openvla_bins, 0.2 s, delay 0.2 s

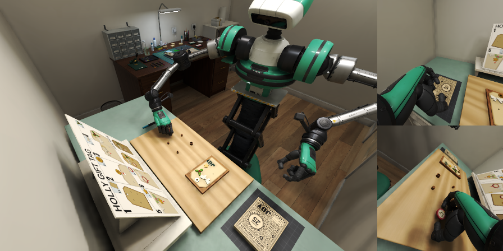R -121 40 951, 1 78 63, 57 51 -65, 26, tips 17 19 107, 16 75 108, 6 43 74, -10 40 66, -21 39 60. L 324 170 595, -65 63 43, 8 -50 86, 14, tips 17 -26 106, 17 -68 108, 7 -43 74, -10 -40 66, -21 -39 60. Base. Camera 1543, 0 -74 -67

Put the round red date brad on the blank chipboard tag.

128 127 127 128 128 128 68 128 128 128 128 128 128 128 128 128 128 128 128 128 128 128 128 128 128 128 128 128 38 128 128 128 128 128 128 128 128 128 128 128 128 128 128 128 128 128 128
